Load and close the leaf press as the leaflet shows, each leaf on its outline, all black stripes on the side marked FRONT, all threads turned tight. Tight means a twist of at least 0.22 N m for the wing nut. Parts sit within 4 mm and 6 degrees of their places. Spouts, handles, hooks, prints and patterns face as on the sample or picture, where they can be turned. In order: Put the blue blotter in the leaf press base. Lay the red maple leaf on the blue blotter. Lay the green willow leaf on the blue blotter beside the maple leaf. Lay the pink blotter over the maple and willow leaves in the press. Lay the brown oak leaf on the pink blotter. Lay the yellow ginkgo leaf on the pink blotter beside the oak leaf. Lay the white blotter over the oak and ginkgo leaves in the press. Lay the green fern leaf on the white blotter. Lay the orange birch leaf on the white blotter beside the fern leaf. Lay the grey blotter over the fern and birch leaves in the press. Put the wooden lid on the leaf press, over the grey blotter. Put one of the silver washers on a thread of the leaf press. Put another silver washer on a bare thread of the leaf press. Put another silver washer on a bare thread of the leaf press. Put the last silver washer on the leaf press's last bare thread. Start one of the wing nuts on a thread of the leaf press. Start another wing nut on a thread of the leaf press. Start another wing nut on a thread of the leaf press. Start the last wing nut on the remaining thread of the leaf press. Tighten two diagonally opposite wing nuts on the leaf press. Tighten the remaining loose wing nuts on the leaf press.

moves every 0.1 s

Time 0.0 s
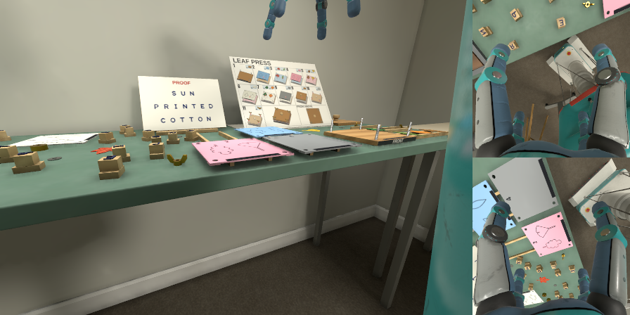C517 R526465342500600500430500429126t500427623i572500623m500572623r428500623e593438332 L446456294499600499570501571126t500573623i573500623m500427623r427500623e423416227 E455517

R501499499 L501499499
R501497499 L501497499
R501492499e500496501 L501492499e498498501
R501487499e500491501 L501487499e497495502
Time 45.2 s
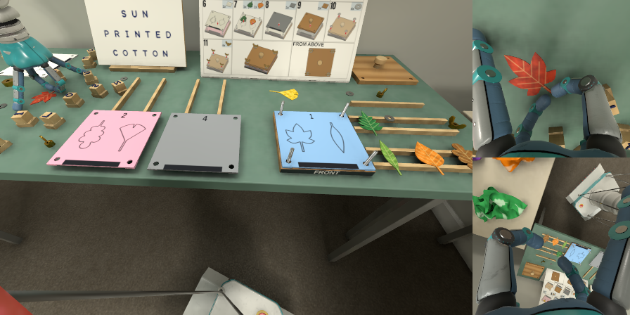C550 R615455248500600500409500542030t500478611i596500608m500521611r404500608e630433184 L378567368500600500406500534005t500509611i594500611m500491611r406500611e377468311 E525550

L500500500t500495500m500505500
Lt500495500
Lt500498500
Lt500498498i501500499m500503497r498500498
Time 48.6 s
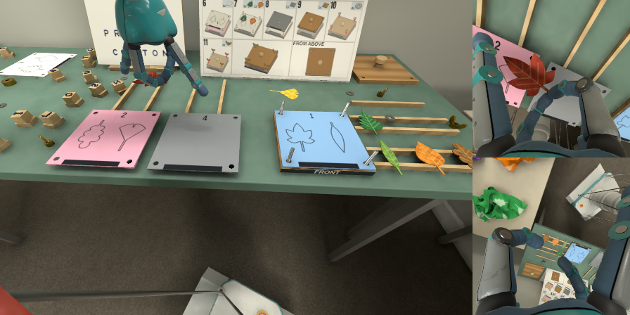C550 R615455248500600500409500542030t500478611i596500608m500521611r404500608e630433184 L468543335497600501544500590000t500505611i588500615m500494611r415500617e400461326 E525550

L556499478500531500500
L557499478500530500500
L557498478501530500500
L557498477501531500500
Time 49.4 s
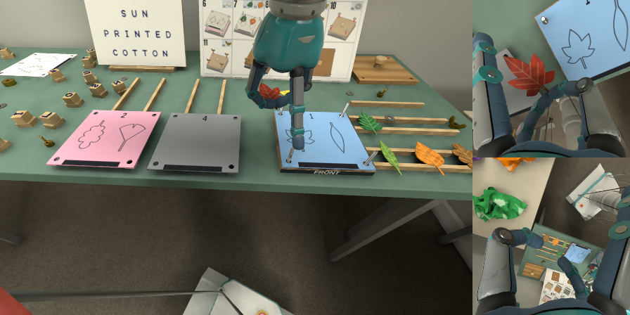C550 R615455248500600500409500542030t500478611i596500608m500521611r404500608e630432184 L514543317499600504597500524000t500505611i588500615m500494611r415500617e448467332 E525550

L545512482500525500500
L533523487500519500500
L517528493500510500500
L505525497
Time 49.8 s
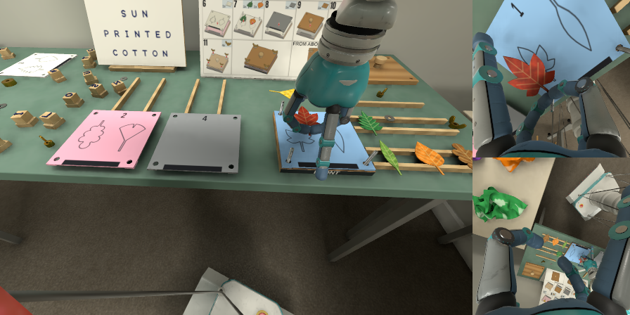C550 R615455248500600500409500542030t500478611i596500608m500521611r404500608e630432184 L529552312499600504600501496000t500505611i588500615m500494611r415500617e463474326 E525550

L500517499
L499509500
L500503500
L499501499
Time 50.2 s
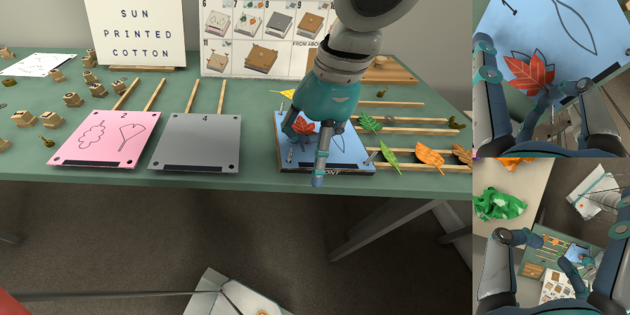C550 R615455248500600500409500542030t500478611i596500608m500521611r404500608e630432184 L529558312500600504600501496000t500505611i588500615m500494611r415500617e464477325 E525550

L499500499
hold
hold
L500504500
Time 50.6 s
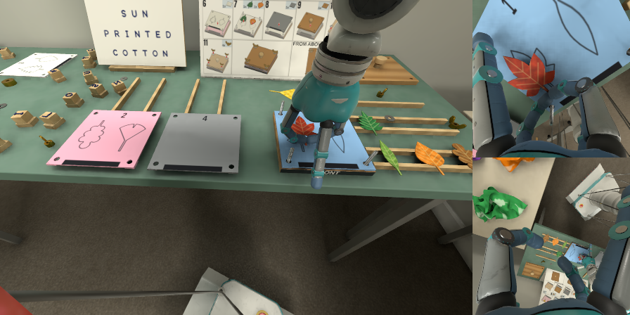C550 R615455248500600500409500542030t500478611i596500608m500521611r404500608e630433184 L529558312500600504600500496000t500505611i588500615m500494611r415500617e464478325 E525550

L500509501
L500510500
L500506500
hold
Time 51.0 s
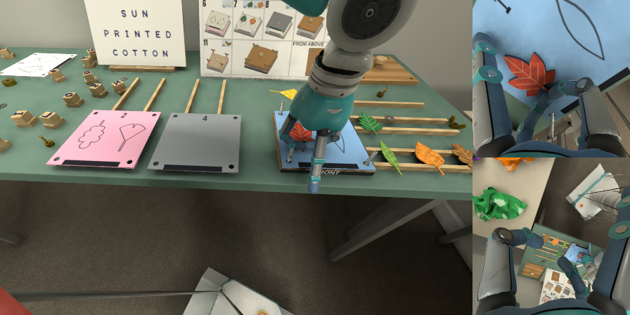C550 R615455248500600500409500542030t500478611i596500608m500521611r404500608e630432184 L529562312500600504600501496000t500505611i588500615m500494611r415500617e464480325 E525550

hold
hold
Lt500498499m500503499r498500499
Lt500501500m500501500r499500500
Lt500502500m500498500
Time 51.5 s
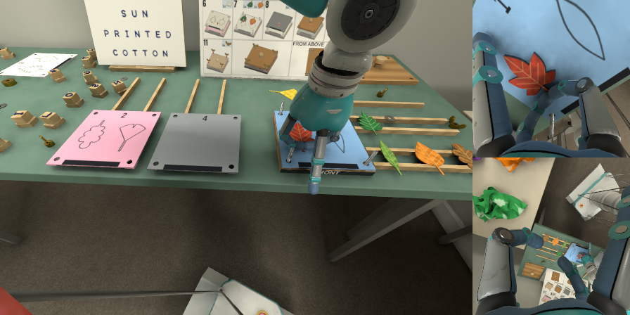C550 R615455248500600500409500542030t500478611i596500608m500521611r404500608e630432184 L529562312500600504600500496000t500505611i588500615m500494611r414500617e464480325 E525550

Lt500506500i502500499m500495500r498500499
Lt500508500i505500496m500493500r495500496
Li506500495m500494500r495500497
Li505500495r494500495
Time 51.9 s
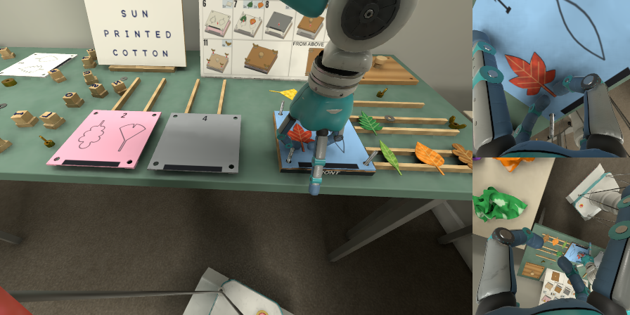C550 R615455248500600500409500542030t500478611i596500608m500521611r404500608e630432184 L529562312500600504600500496011t500513611i591500613m500488611r411500615e464480325 E525550

Lt500501500i505500495r493500495
Li503500497r497500497
Li505500495r496500497
Lr497500497
Li506500495
Li503500497r497500497
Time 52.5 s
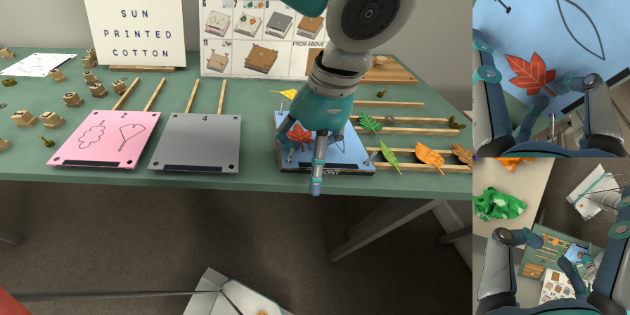C550 R615455248500600500409500542030t500478611i596500608m500521611r404500608e630432184 L529562312500600504600500496014t500514611i594500611m500487611r409500613e464480325 E525550

R497503502 L500494500i503500497r498500498
R493510507500498500500 L500484500i502500498
R488520515500497500500 L500471499i503500497
R483530521501496500500 L500459499
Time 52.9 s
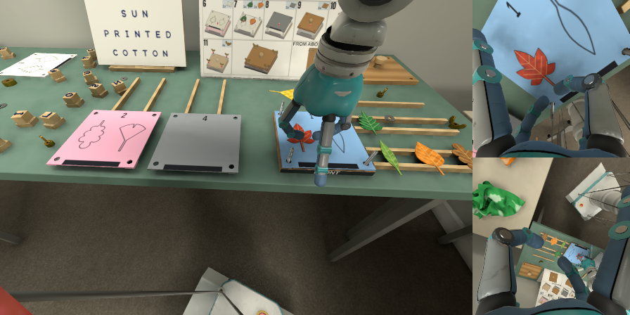C550 R611461253500600500408500539030t500478611i596500608m500521611r404500608e631433187 L529554312500600504600500496014t500514611i594500611m500487611r410500614e463476326 E525550

R479538526501495500500 L497450500
R477542530501494499500 L491445501
R475544532501494499500 L479449501
R474545532502494500500 L464458502
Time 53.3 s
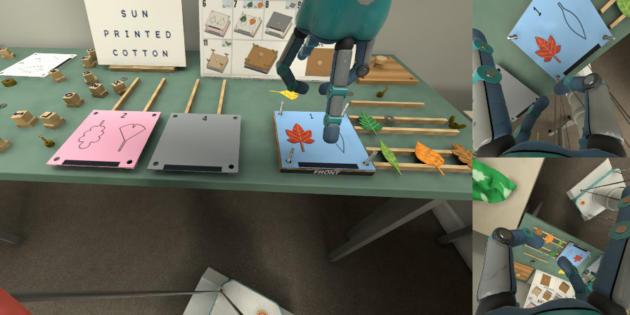C550 R601481266501600501405500531030t500478611i596500608m500521611r404500608e633438199 L523532312500600504600500496014t500514611i594500611m500487611r410500614e457463330 E525550

R475544531502494500500 L451472503499500500500
R475543531501494500500e499517540 L445485504
R475544531501495500500 L442494504499500500500
R475544532502494499500 L440498505e440492501
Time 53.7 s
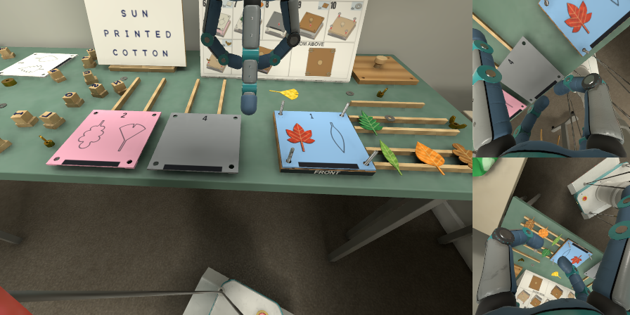C550 R590501280501600503403500523030t500478611i596500608m500521611r404500608e633446217 L499527314501600503600499496014t500514611i594500611m500487611r410500614e434457333 E525550

R475545532502494499500 L440500505499500501500e440491496
R475544531502494500500 L441499504499500501500e442491490
R476545531501494500500 L440499504e440492484
R476543531502494500500 L441498505499500500500e439491478
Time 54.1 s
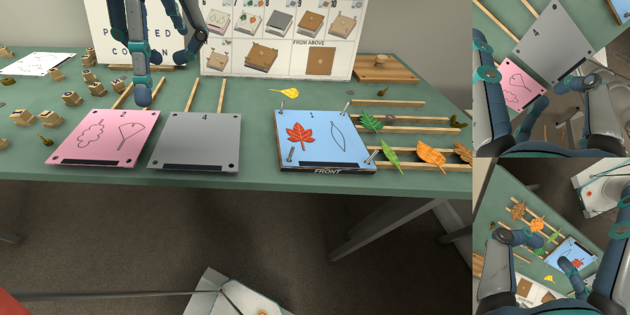C550 R581517293501600504401500515030t500478611i596500608m500521611r404500608e627457235 L476526316500600502600500496014t500514611i594500611m500487611r410500614e408452329 E525550

R475543531502494500500 L441499505499500500500e440490472
R476544531502494500500 L441499504499500501500e444489467
R479545528501495500500 L447503503499500501500e452491466
R482547523501496499500 L457511503e465495472
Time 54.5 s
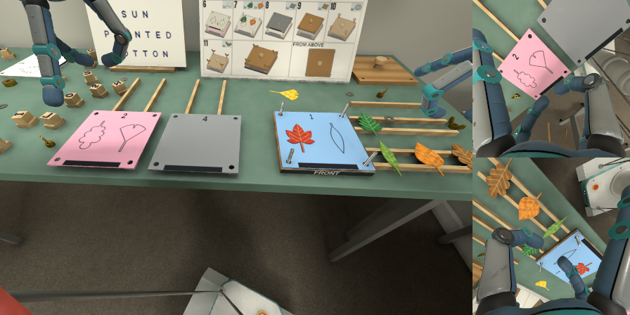C550 R570541307500600506400500506030t500478611i596500608m500521611r404500608e617470249 L450528318500600501600500496014t500514611i594500611m500487611r410500614e384448315 E525550

R488544514501497499500 L472516502
R495536506 L487515501
R499525501 L496511500
R500514499
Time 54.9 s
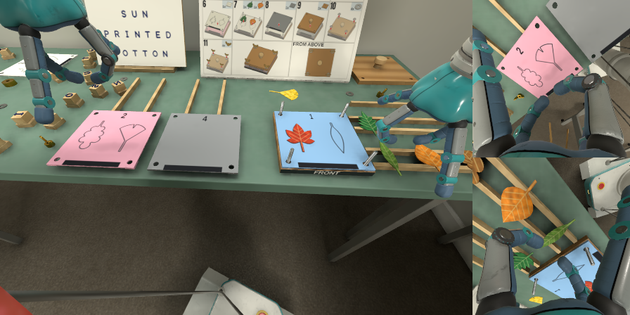C550 R567555310501600506400500504030t500478611i596500608m500521611r404500608e611480253 L444534319500600500600500496014t500514611i594500611m500487611r410500614e379450311 E525550

R500505499
R500501499
hold
hold
hold
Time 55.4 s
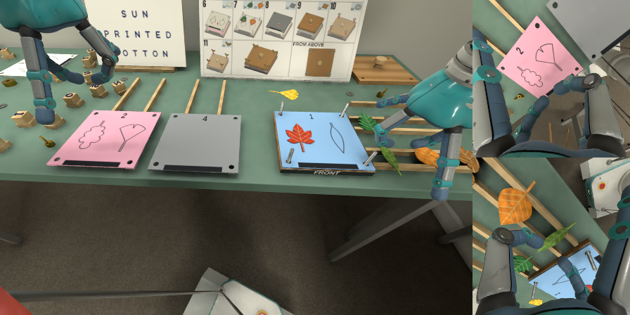C550 R567556310501600507400500504030t500478611i596500608m500521611r404500608e611481252 L444534319500600500600500496014t500514611i594500611m500487611r410500614e379450311 E525550

R499503500
R499509499500501500500
R499512499500502500500
R499511499
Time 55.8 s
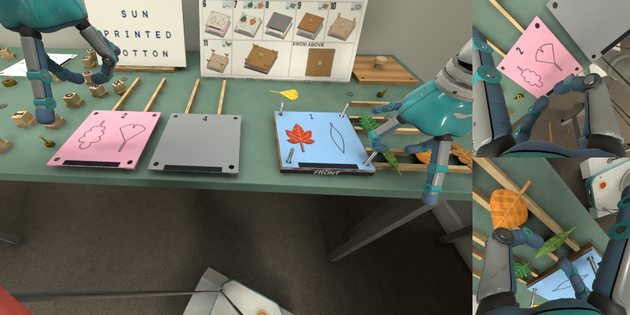C550 R567561310501600506400500506030t500478611i596500608m500521611r404500608e610483253 L444534319500600500600500496014t500514611i594500611m500487611r410500614e379450311 E525550

R499508499
R500505499
R500502500
hold
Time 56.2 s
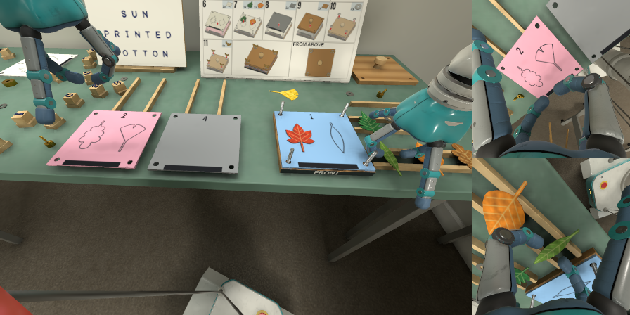C550 R567563310501600507400500506030t500478611i596500608m500521611r404500608e609485253 L444534319500600500600500496014t500514611i594500611m500487611r410500614e379450311 E525550

hold
Rt500505500m500496500
Rt500506500m500495500
Rm500495500
Rt500504500m500495500
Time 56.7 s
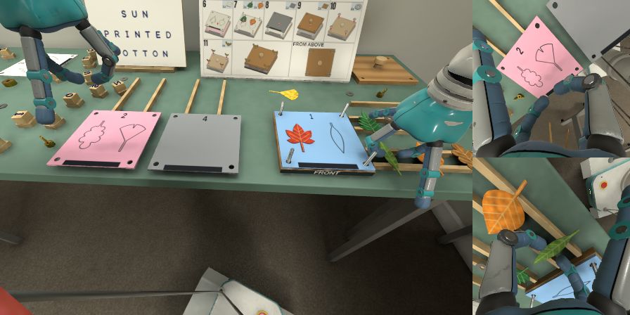C550 R567563310501600507400500506021t500483611i596500608m500518611r404500608e609485253 L444534319500600500600500496014t500514611i594500611m500487611r410500614e379450311 E525550

Rt500504500m500495500
Rt500504500m500495500
Rt500504500m500495500
Rt500505500m500495500
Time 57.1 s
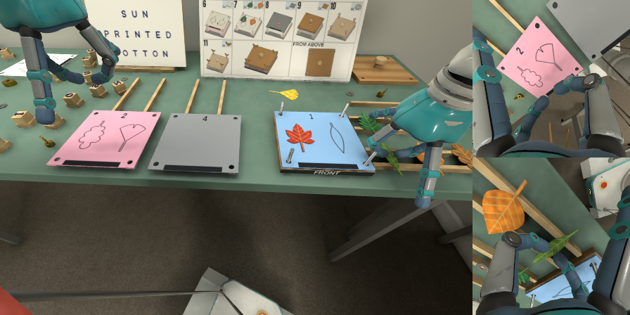C550 R567563310501600507400500506012t500487611i596500608m500513612r404500608e609485253 L444534319500600500600500496014t500514611i594500611m500487611r410500614e379450311 E525550

Rt500505500m500495500
Rt500505500m500494500
Rt500505500m500494500
Rt500505499m500494499
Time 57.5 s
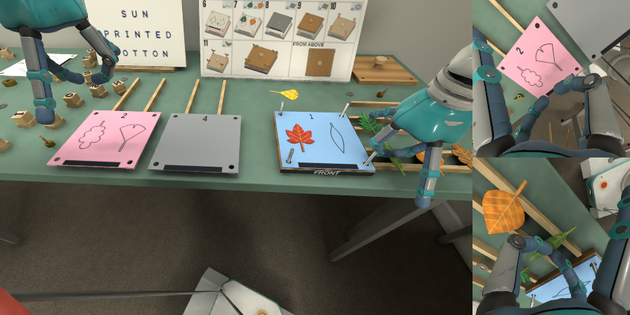C550 R567563310501600507400500506000t500493611i596500608m500507612r404500608e609485253 L444534319500600500600500496014t500514611i594500611m500487611r410500614e379450311 E525550

Rt500503498i499500501m500496497r501500501
Rt500503498i496500503m500496497r504500503
Ri495500504r505500504
Ri495500504r505500504
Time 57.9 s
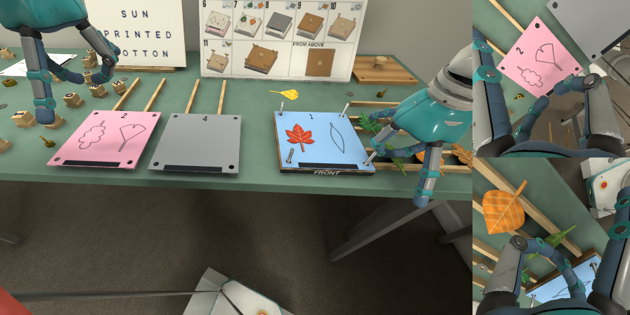C550 R567563310501600507400500506000t500495611i593500611m500505611r407500611e609485253 L444534319500600500600500496014t500514611i594500611m500487611r410500614e379450311 E525550

hold
Ri497500502r503500502
Ri497500502r503500502
Rt500502499
Rt500497500i501500500m500501499r499500500
Rt500489502i505500497m500510500r496500497
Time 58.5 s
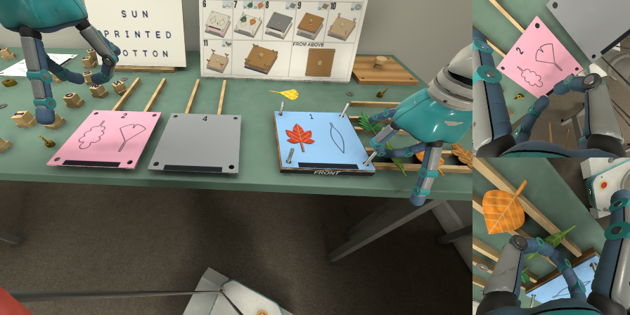C550 R567563310501600507400500506000t500495611i589500614m500505611r411500614e609485253 L444534319500600500600500496014t500514611i594500611m500487611r410500614e379450311 E525550

Rt500484501i507500495m500516500r493500495
Rt500486500r494500495
R500499499t500488500i503500497
Rt500493499
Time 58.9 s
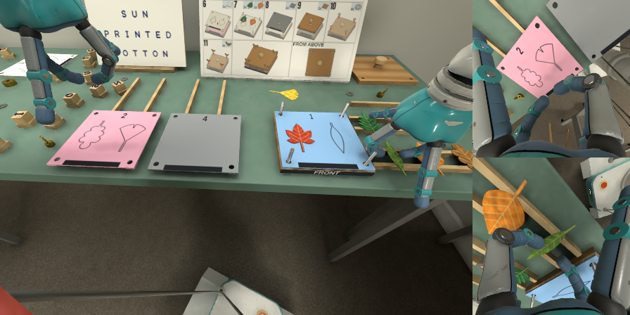C550 R567563310501600507400500506029t500478612i595500610m500520611r404500608e609485253 L444534319500600500600500496014t500514611i594500611m500487611r410500614e379450311 E525550

Rt500498500i501500499
Rt500501500
Rt500502500i502500498
Ri503500497
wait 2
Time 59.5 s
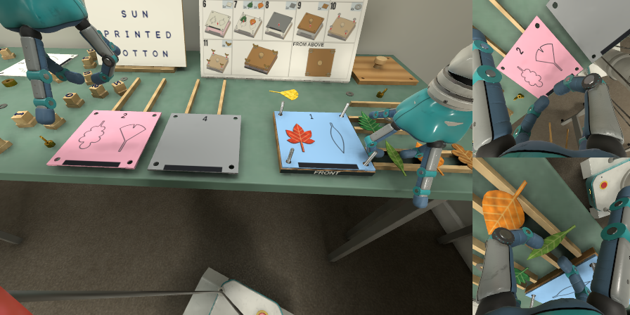C550 R567563310501600507400500506030t500478611i594500611m500521612r403500608e609485253 L444534319500600500600500496014t500514611i594500611m500487611r410500614e379450311 E525550

R499491499
R499483499
R500484500
R500489500
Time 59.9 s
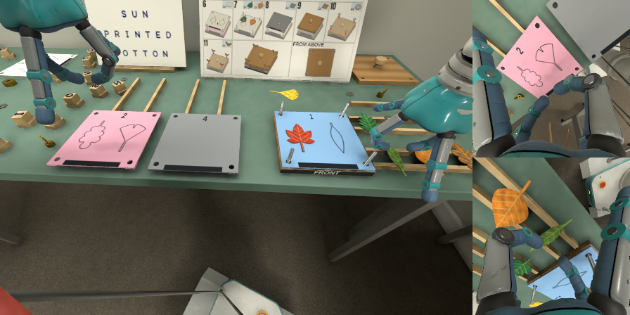C550 R567558310501600507400500506030t500478611i594500611m500521612r403500608e610483253 L444534319500600500600500496014t500514611i594500611m500487611r410500614e379450311 E525550

R500494500
R500496500
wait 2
R500499499
hold
R500500499
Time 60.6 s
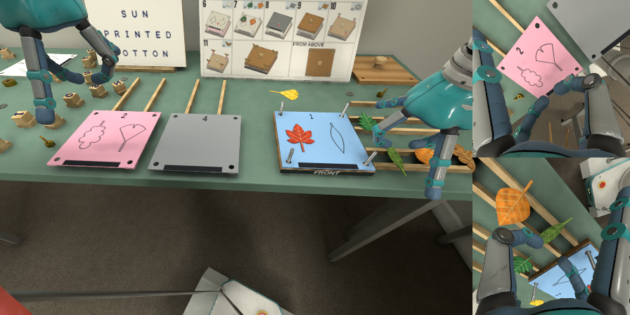C550 R567557310501600507400500506030t500478611i594500611m500521612r403500608e611482253 L444534319500600500600500496014t500514611i594500611m500487611r410500614e379450311 E525550

R503503498500502500500
R505507498500503500500
R506510498501503500500
R504511499501502500500
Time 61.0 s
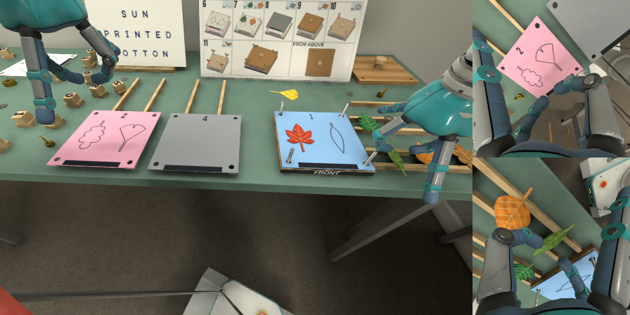C550 R569559310501600507400500509030t500478611i594500611m500521612r403500608e611484252 L444534319500600500600500496014t500514611i594500611m500487611r410500614e379450311 E525550

R502509499
R500506499
hold
R500500500
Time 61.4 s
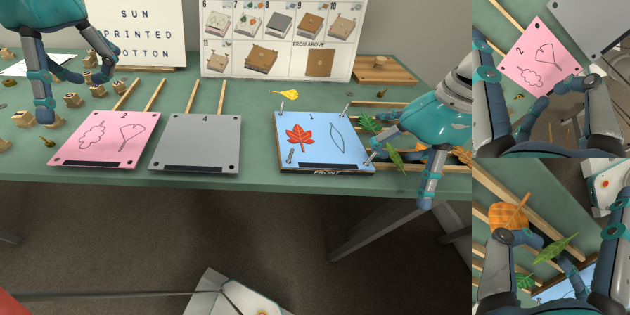C550 R570563310501600507401500510030t500478611i594500611m500521612r403500608e611485251 L444534319500600500600500496014t500514611i594500611m500487611r410500614e379450311 E525550

Rt500504500i503500498m500495500
Rt500505500
Rm500494500
Rt500504500m500494500
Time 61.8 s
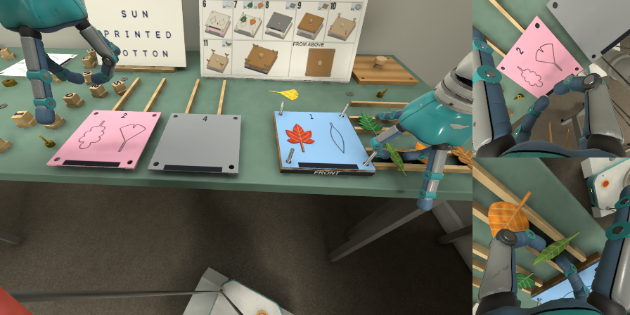C550 R570564310501600507401500510023t500481611i595500609m500518612r403500608e611486251 L444534319500600500600500496014t500514611i594500611m500487611r410500614e379450311 E525550

Rt500504500m500494500
Rt500504500m500494499
Rt500504500m500494499
Rt500501499i499500501m500497498r501500501
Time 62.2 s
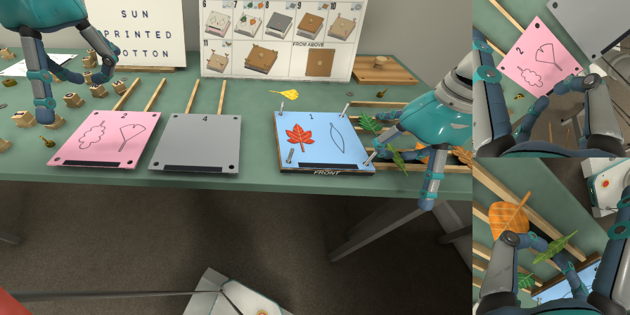C550 R570563310501600507400500510014t500485612i596500608m500513612r403500608e611485251 L444534319500600500600500496014t500514611i594500611m500487611r410500614e379450311 E525550

Rt500501498i496500503r502500502
Ri495500504r503500503
Ri495500504r503500503
Ri496500503
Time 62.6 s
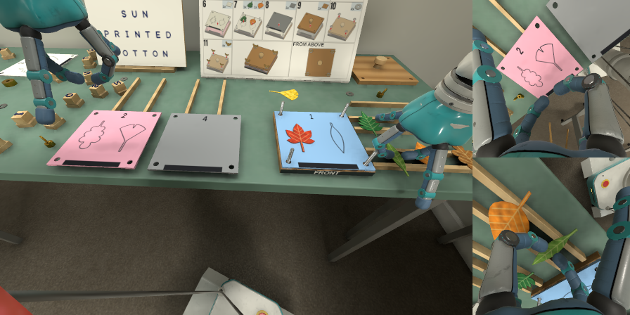C550 R570564310501600507400500510014t500485611i592500612m500512611r406500610e611485251 L444534319500600500600500496014t500514611i594500611m500487611r410500614e379450311 E525550

hold
Lt500501500i502500498r492500493
Lt500512508i504500497m500488508r491500492
Ri498500501r501500500 Lt500543514i507500493m500456514r489500490
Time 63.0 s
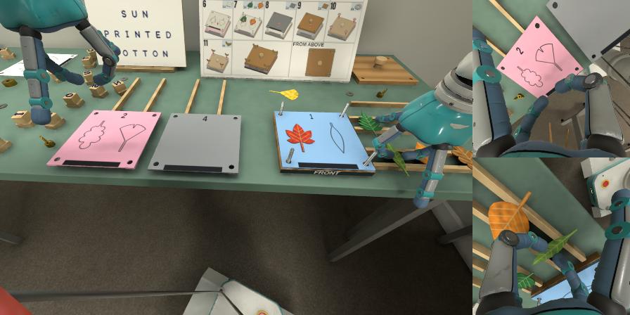C550 R570564310501600507400500510014t500485611i590500614m500512611r408500612e611485251 L444534319500600500600500496024t500519615i595500610m500482615r405500610e379450311 E525550

Lt500572502i510500490m500424501r490500490
Lt500573487i509500490m500423484r491500491
Lt500554474m500443472
Li503500496
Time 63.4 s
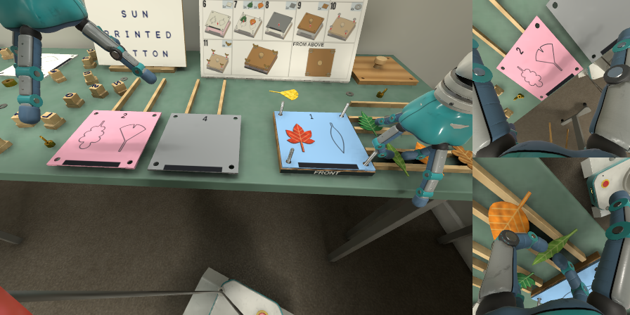C550 R570564310501600507400500510014t500485611i588500615m500512611r412500615e611485251 L444534319500600500600500496126t500599606i602500602m500401606r397500601e379450311 E525550

Lt500511488m500488488
hold
R500497499 Lt500499502i499500501m500501501r502500502
R500491499 Lt500489509i491500508m500511510r510500509
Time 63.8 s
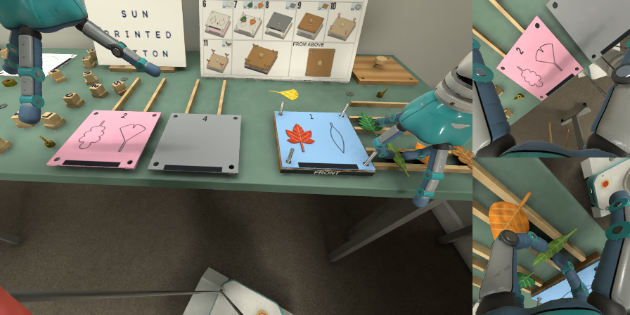C550 R570563310501600507400500510014t500485611i588500615m500512611r412500616e611485251 L444534319500600500600500496126t500604601i601500604m500397602r399500604e379450311 E525550

R500482500 Li491500507m500512510r509500508
R499472500 Lt500488508i494500504m500508506r506500504
R498464499499498500500 Lt500491507i499500500m500501500
R496464502499483500500 Lt500492506i502500497m500498497r498500497
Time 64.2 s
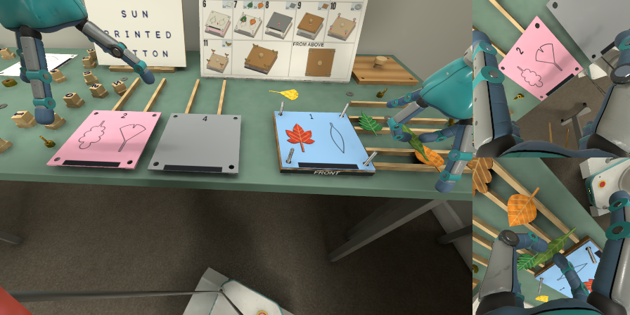C550 R569551310501600507400500506014t500485611i588500615m500512611r412500616e613480251 L444534319500600500600500496126t500590612i590500613m500410614r410500613e379450311 E525550

R492470504499466500500e500479506 Lt500499501i514500486m500497496r486500486
R489480504499456500500 Lt500499501i513500488m500487488r487500488
R489489505499452500500 Lt500497502i508500493m500491492r492500493
R489495505499451500500 Lt500497502i501500499m500493493r499500499
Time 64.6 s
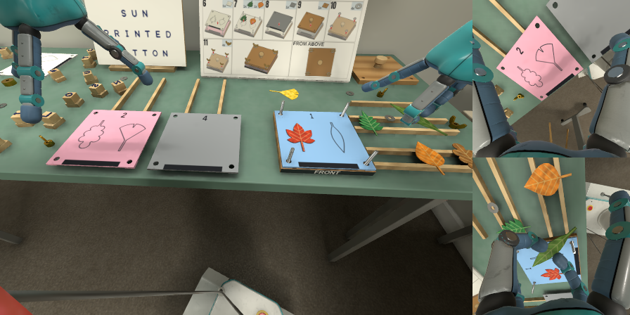C550 R565543312497600505413500451014t500485611i588500615m500512611r412500616e612473254 L444534319500600500600500496126t500587614i600500604m500404608r400500604e379450311 E525550

R488497505499451499500 Lt500498501i490500507m500505502r510500507
R488498506499451499500 Li490500507m500505503r510500507
R488499506499451499500 Li490500507m500506503r510500507
R489499505500451499500 Li496500502m500504502r504500502
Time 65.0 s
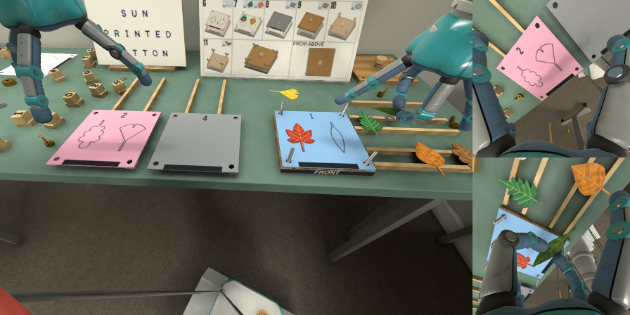C550 R560543315496600501477500403014t500485611i588500615m500512611r412500616e607472258 L444534319500600500600500496126t500585615i590500612m500409611r410500612e379450311 E525550

R488498505500450499500 Li496500503m500504503r504500503
R488498505500450499500 Li496500502m500504503r504500502
R488499505500450499500 Li498500501m500502501r502500501
R488499505501451499500 Lt500496503i493500504m500507504r507500504
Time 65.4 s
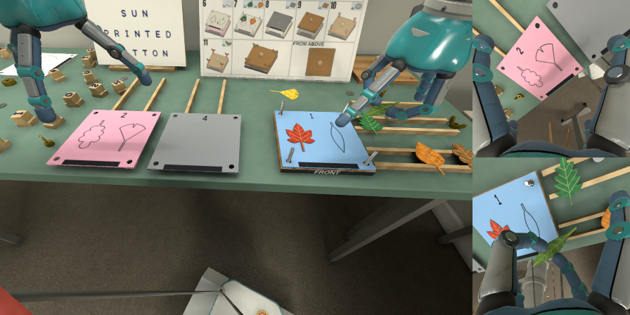C550 R555543317498600499541500409014t500485611i588500615m500512611r412500616e601472262 L444534319500600500600500496126t500585615i586500614m500412614r414500614e379450311 E525550

R488500505501451499500 Lt500500501i498500501m500504502r502500501
R489502505501451499500 Lt500498501i494500503m500508504r506500503
R488505505501451499500 Lt500502498i502500499m500499499r498500499
R489510505501455500500 Lt500501499
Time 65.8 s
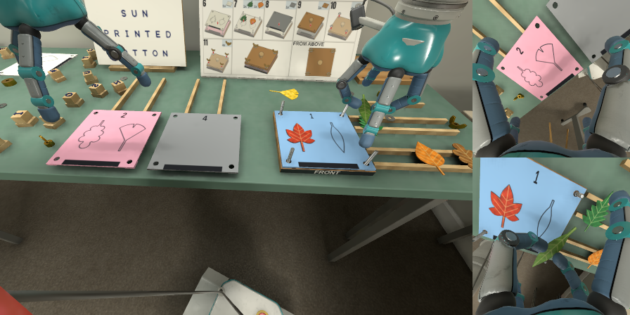C550 R549545319500600500594500467014t500485611i588500615m500512611r412500616e596472266 L444534319500600500600500496126t500584615i583500616m500418616r417500616e379450311 E525550

R491516504501461500500 Lt500502499m500496498
R495521501500476500500
R498522500500490500500
R499516500
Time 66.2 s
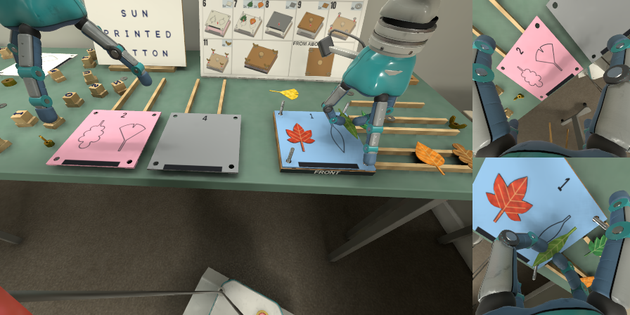C550 R548554320500600500600500496014t500485611i588500615m500512611r412500616e592477267 L444534319500600500600500496126t500586615i585500615m500414615r415500615e379450311 E525550

R500508499
R500503499
hold
hold
hold
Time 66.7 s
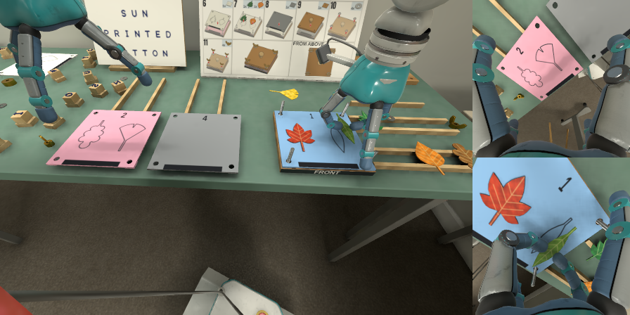C550 R548556320500600500600500496014t500485611i588500615m500512611r412500616e591479267 L444534319500600500600500496126t500586615i585500615m500414615r415500615e379450311 E525550

R497506499500504500500
R495512500500507500500
R496512500500505500500
R499508500
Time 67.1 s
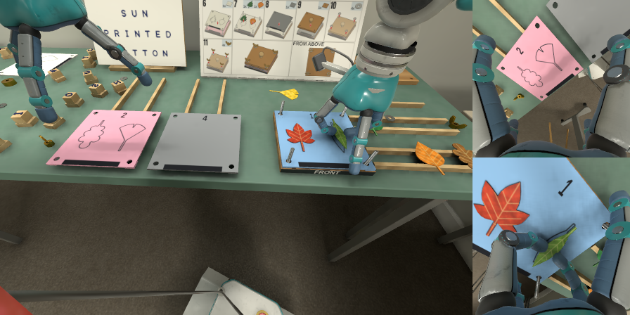C550 R546560320500600500599500490014t500485611i588500615m500512611r412500616e589482267 L444534319500600500600500496126t500586615i585500615m500414615r415500615e379450311 E525550

R500504499
R500500499
hold
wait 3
Rm500499500r498500498
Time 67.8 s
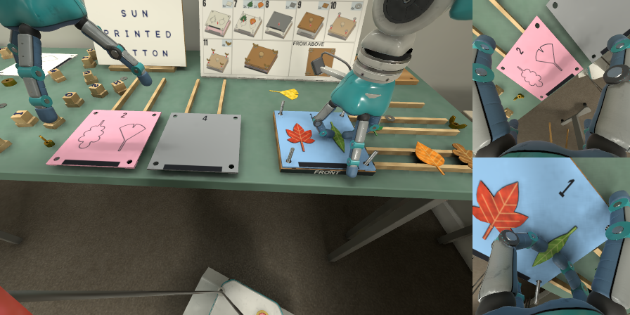C550 R546562320500600500599500489014t500485611i588500615m500512611r412500616e589482267 L444534319500600500600500496126t500586615i585500615m500414615r415500615e379450311 E525550

Rt500501500m500499500r499500500
Rt500498500m500502500
Rt500496500m500503500r499500499
Rt500495500m500505500
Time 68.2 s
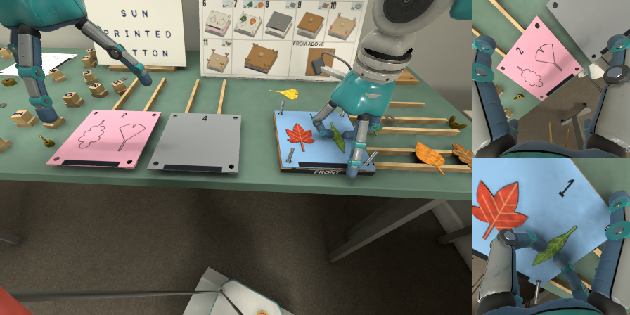C550 R546561320500600500599500489018t500483611i588500615m500514611r413500616e589482267 L444534319500600500600500496126t500586615i585500615m500414615r415500615e379450311 E525550

Rt500494500i503500498m500509500r497500497
Rt500497501i505500497r494500495
Ri505500496r493500495
Ri505500496
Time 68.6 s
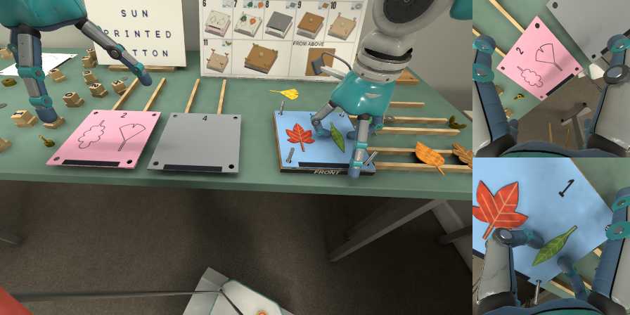C550 R546561320500600500599500489029t500479611i592500612m500521611r408500612e589482267 L444534319500600500600500496126t500586615i585500615m500414615r415500615e379450311 E525550

Ri504500497m500501500r496500497
hold
Rt500499500
Rt500499499r499500499
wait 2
R500488499i500500499 L494507501
